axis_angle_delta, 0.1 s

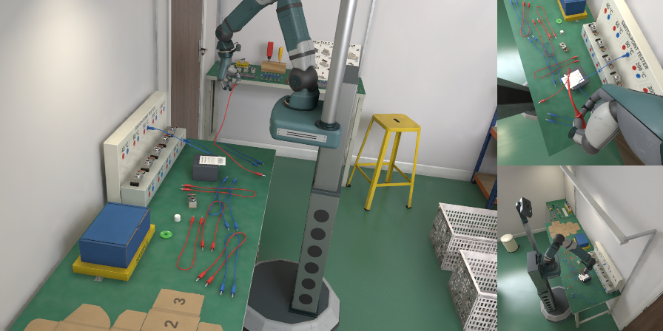R 359 -185 1178, -62 -26 -74, 58 48 -66, 0, tips 20 36 105, 18 57 108, 7 45 63. Base. Camera -49 1718 1824, 15 -87 -47, -97 -21 8

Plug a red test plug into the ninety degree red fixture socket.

position: 0.9 -1.0 3.2; rotation: -0.01 -0.29 0.96 18.3; thumb: 0.2 1.2 -0.6; index: 0.2 -1.1 -0.7; middle: 0.0 0.0 0.0
base: 0.0 0.0 0.0
